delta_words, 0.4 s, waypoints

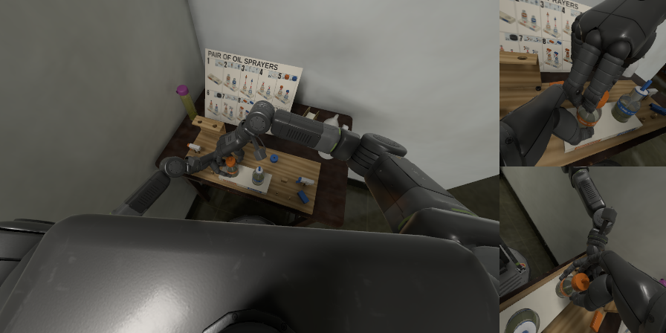R -68 543 288, 1 100 0, -99 1 -15, 41, tips 15 19 124, 24 75 125, 6 75 125, -10 40 66, -22 39 60. L -75 616 291, 71 67 -24, -32 0 -95, 40, tips 15 -18 125, 24 -72 126, 7 -72 126, -10 -43 56, -22 -42 51. Base. Head 4 64. Camera 1427, 0 90 44, 100 0 0

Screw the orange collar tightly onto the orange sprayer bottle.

R left 1 up 1 away 1 ccw 50 tipleft 1t500500500i500500500m500500500r500500499l500500500 L right 0 tipaway 0 close 14t504458485i497524493m498523491r500500500l500500500 B500500500
